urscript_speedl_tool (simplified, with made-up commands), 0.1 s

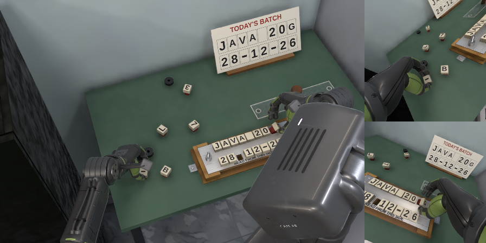R 220 1061 749, -32 94 -12, -32 1 95, 35, tips 15 22 124, 24 72 125, 6 72 125, -10 40 66, -22 39 59. L -164 1096 623, 25 97 0, -5 1 -100, 21, tips 15 -29 124, 24 -64 125, 7 -65 125, -10 -42 56, -22 -42 51. Base. Camera 1130, -4 81 58, 100 5 0

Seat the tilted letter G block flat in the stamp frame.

right: speedl(in_tool([-0.005, 0.010, 0.001, 0.06, 0.02, -0.10]), a=5)
right: rq_move(162)
right: set_thumb([0.000, 0.000, 0.000])
right: set_index([0.000, 0.000, 0.000])
right: set_middle([0.000, 0.000, 0.000])
right: set_ring([0.000, 0.000, 0.000])
right: set_little([0.000, 0.000, 0.000])
left: speedl(in_tool([0.000, 0.000, 0.000, 0.00, 0.00, 0.00]), a=5)
left: rq_move(240)
left: set_thumb([0.000, 0.000, 0.000])
left: set_index([0.000, 0.000, 0.000])
left: set_middle([0.000, 0.000, 0.000])
left: set_ring([0.000, 0.000, 0.000])
left: set_little([0.000, 0.000, 0.000])
set_base([0.000, 0.000, 0.00])
